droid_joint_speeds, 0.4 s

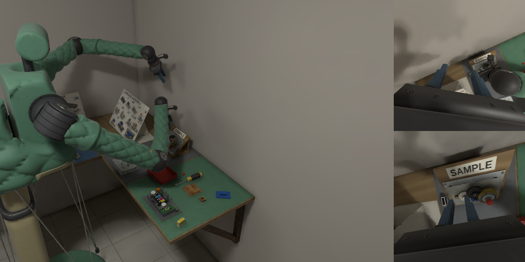R joints 50 6 -58 83 -146 91 57, 842 164 170, 28 11 -95, 3 -99 -11, 25. L joints 100 51 -95 107 -110 74 20, 868 246 493, 52 0 -85, -54 -77 -33, 56. Torso joints 875. Base. Camera -128 -1397 1177, 54 68 -49, 80 -60 4

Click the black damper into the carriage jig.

[0.21, -0.45, -0.13, -0.77, 0.32, 0.16, 0.09, 0.77, 0.00, 0.00, 0.00, 0.00, 0.00, 0.00, 0.01, 0.49, 0.002, 0.000, 0.000, 0.000]
